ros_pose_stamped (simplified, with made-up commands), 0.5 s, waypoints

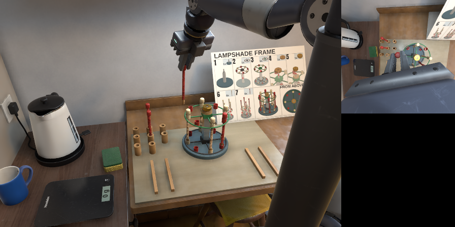R 494 329 322, 34 25 -90, 58 -82 -1, 14. Base. Camera -265 261 623, 84 13 -53, 14 -99 -2
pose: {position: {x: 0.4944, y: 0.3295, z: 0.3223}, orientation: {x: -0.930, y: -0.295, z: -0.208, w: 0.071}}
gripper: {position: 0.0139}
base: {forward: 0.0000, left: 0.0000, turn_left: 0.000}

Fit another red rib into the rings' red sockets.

pose: {position: {x: 0.5514, y: 0.2324, z: 0.3250}, orientation: {x: -0.950, y: -0.223, z: -0.211, w: 0.054}}
gripper: {position: 0.0002}
base: {forward: -0.0001, left: -0.0004, turn_left: 0.000}
